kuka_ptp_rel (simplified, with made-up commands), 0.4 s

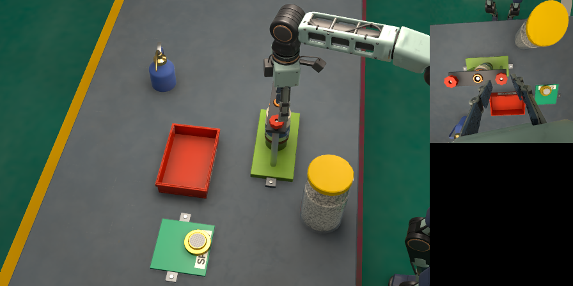R joints -20 36 -31 64 18 85 153, 604 28 295, -1 0 -100, -34 94 1, 53. Torso joints 438. Camera 444 967 1416, 21 -56 -80, -95 -30 -4

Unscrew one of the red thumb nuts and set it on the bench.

PTP_REL {A1 -0.12, A2 2.26, A3 -0.75, A4 -0.22, A5 1.35, A6 -1.59, A7 6.02}
